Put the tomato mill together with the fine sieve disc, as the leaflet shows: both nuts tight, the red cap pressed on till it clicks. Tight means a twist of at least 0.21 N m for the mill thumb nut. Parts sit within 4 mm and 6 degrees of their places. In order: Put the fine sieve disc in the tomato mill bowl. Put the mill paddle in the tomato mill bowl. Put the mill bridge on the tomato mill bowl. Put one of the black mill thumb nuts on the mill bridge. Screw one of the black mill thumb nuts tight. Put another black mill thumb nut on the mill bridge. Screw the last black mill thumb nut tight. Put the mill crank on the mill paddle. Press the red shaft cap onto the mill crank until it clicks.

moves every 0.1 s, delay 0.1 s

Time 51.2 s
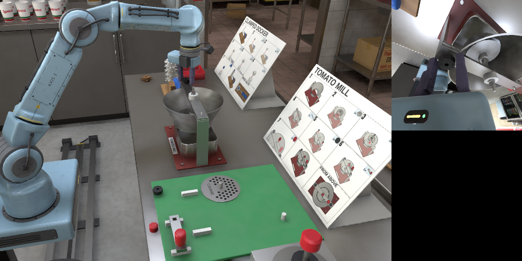C532 R496619518501600501585499447033e421565486

R500500508499444500500
R498500508500444501500
R497500507500444501500
R496500507500443500500
R494500506500444500500
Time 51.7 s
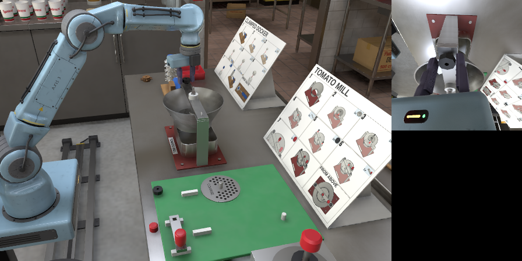C532 R496619522501600501584499555033e425566482

R493500503499443500500
R493500502499444500500
R492500501500444500500
R492500499500445500500
R493500498500445500500
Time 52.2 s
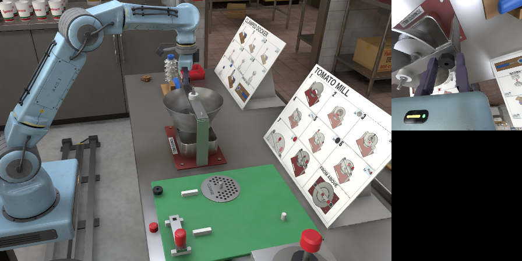C532 R492619524501600501493500600033e425564478

R493500497500447501500
R495500495499447500500
R495500494499446500500
R496500493500447500500
R499500493500448500500
